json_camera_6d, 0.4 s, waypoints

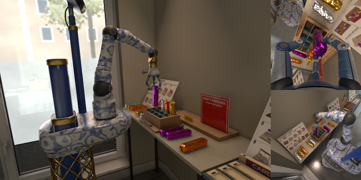R 137 -16 1183, 6 98 18, 92 -12 37, 54, tips 0 -39 147, 30 16 148, -28 15 148. Base. Camera 449, -5 -98 -18
{"arm": {"position": [0.137, -0.016, 1.183], "rotation": [-0.381, -0.143, 0.913, 0.923, -0.122, 0.366], "gripper": 0.054, "thumb": [0.000, -0.039, 0.147], "index": [0.030, 0.016, 0.148], "middle": [-0.028, 0.015, 0.148]}, "base": [0.000, 0.000, 0.000]}

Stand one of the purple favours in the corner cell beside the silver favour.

{"arm": {"position": [0.173, -0.011, 1.199], "rotation": [-0.381, -0.143, 0.913, 0.923, -0.122, 0.366], "gripper": 0.039, "thumb": [0.000, -0.039, 0.147], "index": [0.025, 0.015, 0.147], "middle": [-0.023, 0.015, 0.147]}, "base": [0.000, 0.000, 0.000]}
